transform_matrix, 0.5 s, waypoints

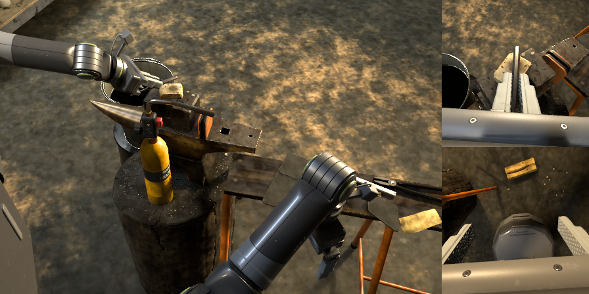R 600 18 349, 0 0 -100, 0 -100 0, 110. L 454 585 331, 75 16 -65, 21 -98 0, 9. Camera 285 -322 1127, 24 61 -76, 94 -35 1
right matrix: 1.000 0.000 -0.002 0.600 0.000 -1.000 -0.002 0.018 -0.002 0.002 -1.000 0.349; gripper: 0.110
left matrix: 0.632 0.208 0.747 0.454 0.134 -0.978 0.160 0.585 0.763 -0.001 -0.646 0.331; gripper: 0.009

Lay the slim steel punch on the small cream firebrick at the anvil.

right matrix: 1.000 0.000 -0.001 0.599 0.000 -1.000 -0.001 0.018 -0.001 0.001 -1.000 0.349
left matrix: 0.632 0.209 0.747 0.479 0.134 -0.978 0.160 0.593 0.764 -0.001 -0.646 0.315; gripper: 0.000
